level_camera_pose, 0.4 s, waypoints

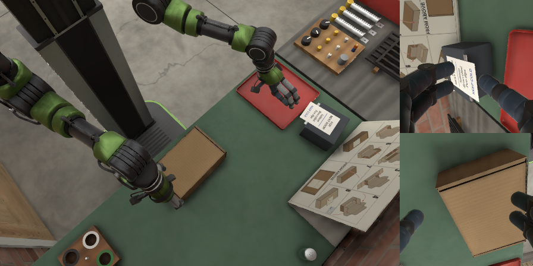R -122 847 180, 10 97 21, -56 -12 82, 95, tips 0 -56 146, 12 56 147, -12 55 147. L 266 863 463, 60 56 -58, -28 82 50, 26, tips 0 22 145, 12 -21 147, -12 -21 147. Base. Camera 989, -4 92 38, 100 4 0
R470712295510597521444488582095t500500500i500500500m500500500 L567716366560556442472582550026t500500500i500500500m500500500 B500500500

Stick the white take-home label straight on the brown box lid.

R470711290511597523445486583095i500499500 L574718373572541444468591525026
